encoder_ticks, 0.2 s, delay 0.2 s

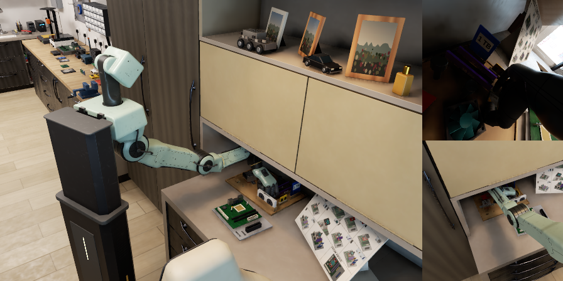R joints 15 52 33 -39 -89 93, 715 -306 9, -3 -3 -100, -28 -96 4, 18, tips 23 30 130, 23 80 131, 8 53 89, -13 48 80. Torso joints 551. Base. Camera -702 -895 1148, 73 49 -47, 56 -83 1
2218,2644,2424,1601,1041,3110,18,23,30,130,23,80,131,8,53,89,-13,48,80,551,0,0,2048

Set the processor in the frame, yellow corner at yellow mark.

2218,2647,2408,1600,1051,3118,16,23,32,129,23,80,130,8,52,88,-13,49,79,552,0,0,2048
